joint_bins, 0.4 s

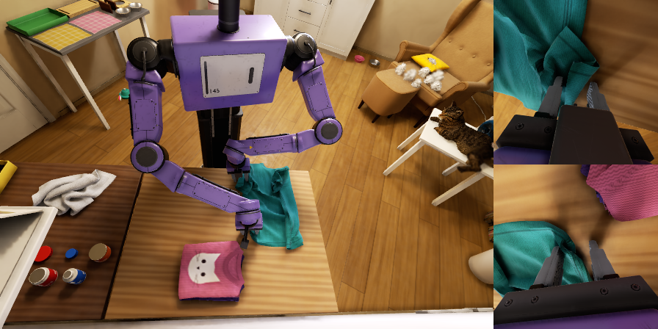R joints 57 13 93 70 -94 -79 -85, 500 5 16, 3 13 -99, -23 -96 -14, 43. L joints 58 18 69 111 -98 -103 123, 260 26 20, 4 17 -99, -22 -96 -17, 42. Torso joints 808. Base. Camera 743 -156 883, -52 22 -82, 25 96 10

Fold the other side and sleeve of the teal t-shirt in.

129 129 128 130 129 127 129 117 128 128 127 128 127 129 128 115 128 128 128 128
